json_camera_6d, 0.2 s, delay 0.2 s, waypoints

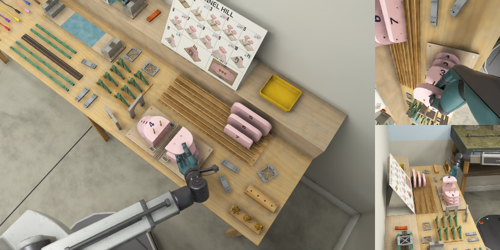R -10 92 1313, -37 -85 36, 9 36 93, 13, tips 15 32 122, 21 60 122, 4 60 123, -13 58 119, -28 57 107. Base. Camera 1386, 0 -36 -93
{"arm": {"position": [-0.010, 0.092, 1.313], "rotation": [0.924, -0.377, 0.060, 0.085, 0.357, 0.930], "gripper": 0.013, "thumb": [0.015, 0.032, 0.122], "index": [0.021, 0.060, 0.122], "middle": [0.004, 0.060, 0.123], "ring": [-0.013, 0.058, 0.119], "little": [-0.028, 0.057, 0.107]}, "base": [0.000, 0.000, 0.000]}

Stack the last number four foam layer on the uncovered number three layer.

{"arm": {"position": [-0.011, 0.093, 1.317], "rotation": [0.924, -0.377, 0.060, 0.085, 0.357, 0.930], "gripper": 0.024, "thumb": [0.015, 0.026, 0.121], "index": [0.021, 0.068, 0.122], "middle": [0.004, 0.068, 0.122], "ring": [-0.013, 0.066, 0.120], "little": [-0.027, 0.064, 0.108]}, "base": [0.000, 0.000, 0.000]}
